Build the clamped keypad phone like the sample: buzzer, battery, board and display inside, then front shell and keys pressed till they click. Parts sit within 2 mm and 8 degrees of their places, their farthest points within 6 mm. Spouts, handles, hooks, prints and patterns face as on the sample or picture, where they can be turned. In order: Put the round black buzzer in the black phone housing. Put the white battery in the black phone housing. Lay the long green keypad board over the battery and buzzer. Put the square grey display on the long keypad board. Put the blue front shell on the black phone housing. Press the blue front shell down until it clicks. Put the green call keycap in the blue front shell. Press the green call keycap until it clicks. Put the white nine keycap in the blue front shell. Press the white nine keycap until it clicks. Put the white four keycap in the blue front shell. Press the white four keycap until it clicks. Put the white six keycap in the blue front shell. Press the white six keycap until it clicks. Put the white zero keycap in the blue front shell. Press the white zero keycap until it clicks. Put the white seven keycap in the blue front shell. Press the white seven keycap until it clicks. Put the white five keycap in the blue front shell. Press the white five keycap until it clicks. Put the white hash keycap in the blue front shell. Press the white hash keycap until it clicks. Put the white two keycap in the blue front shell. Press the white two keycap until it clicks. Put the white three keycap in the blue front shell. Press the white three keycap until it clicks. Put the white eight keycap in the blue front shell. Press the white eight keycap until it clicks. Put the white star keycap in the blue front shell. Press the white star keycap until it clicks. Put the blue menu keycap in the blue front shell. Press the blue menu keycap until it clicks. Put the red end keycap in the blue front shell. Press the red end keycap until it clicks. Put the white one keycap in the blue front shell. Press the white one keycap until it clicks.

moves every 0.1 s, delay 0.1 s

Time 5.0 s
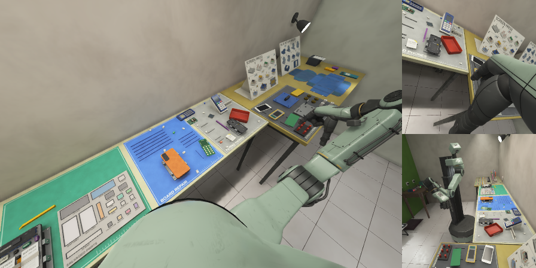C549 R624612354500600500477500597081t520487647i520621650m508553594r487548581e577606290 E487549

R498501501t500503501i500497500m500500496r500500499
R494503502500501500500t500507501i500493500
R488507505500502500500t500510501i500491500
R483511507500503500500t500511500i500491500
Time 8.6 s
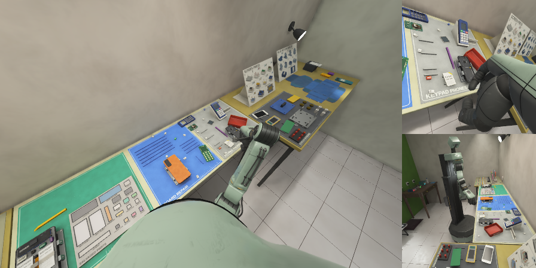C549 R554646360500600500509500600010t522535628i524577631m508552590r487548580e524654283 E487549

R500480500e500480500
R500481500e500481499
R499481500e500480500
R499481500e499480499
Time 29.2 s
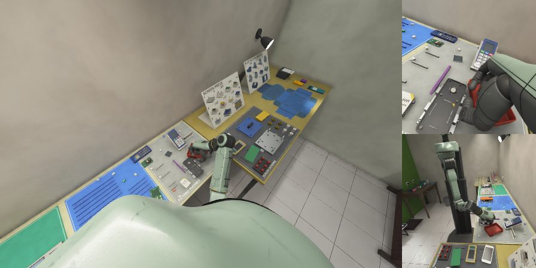C552 R494683351476594476429500571008t522537628i524576630m508552589r487549579e514662269 E540552

R519506506
R512505504
R505503502
hold
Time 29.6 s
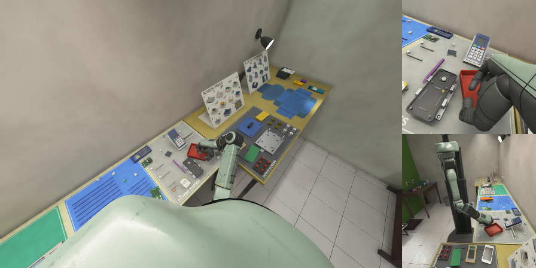C552 R502686353476594476429500571008t522537628i524576630m508552590r487549580e516661272 E540552

R500500500
hold
B499500500
B494500502
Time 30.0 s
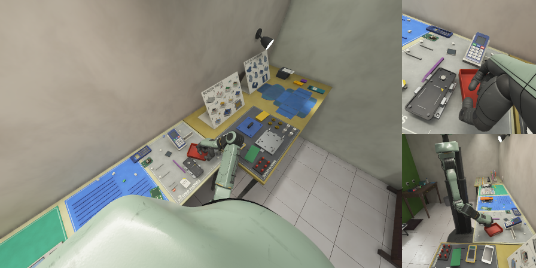C552 R502686353476594476429500571008t522537628i524576630m508552590r487549580e516661272 E540552

B484500504
B472500507
B461500510
B453499513
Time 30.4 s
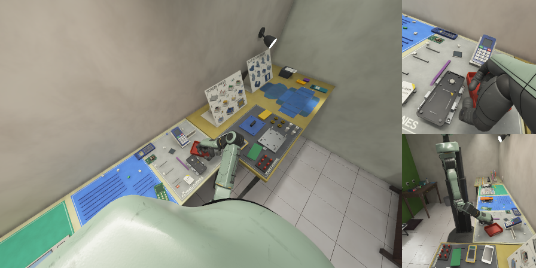C552 R501686353476594475429500571008t522537628i524576630m508552590r487549580e516661271 E540552

B448499514
B446499513
B445499512
B447499513
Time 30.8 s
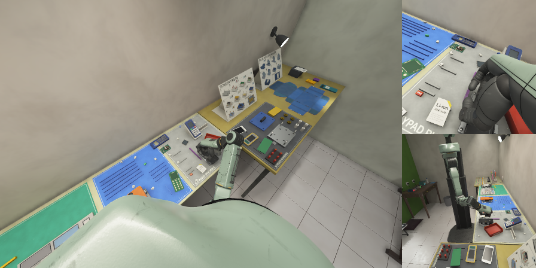C552 R502686353476594476429500571008t522537628i524576630m508552590r487549580e516661272 E540552

B451499511
B458500510
B468500507
B479500506
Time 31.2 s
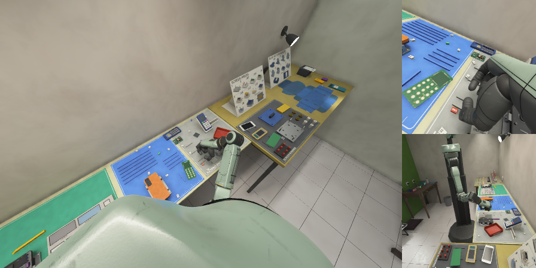C552 R502685354476594476429500571008t522537628i524576630m508552590r487549580e517661272 E540552

B491500503
hold
hold
hold
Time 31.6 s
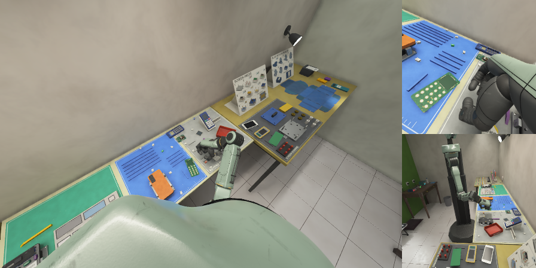C552 R502686353476594476429500571008t522537628i524576630m508552590r487549580e516661271 E540552

hold
R503501500501500499500t500498500i500502500
R509503502503500497500t500495500i499505500
R516505504506500494500t500491502i499508500
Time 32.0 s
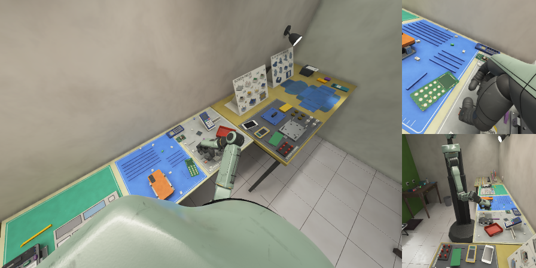C552 R504686354478595478429500571011t522535628i523578630m508552590r487549580e517661271 E540552

R522507505508500492500t500489502i499510500
R527509506510500490500t499489502i498511502
R530511508511499489500
R528512507510499490500i499504502
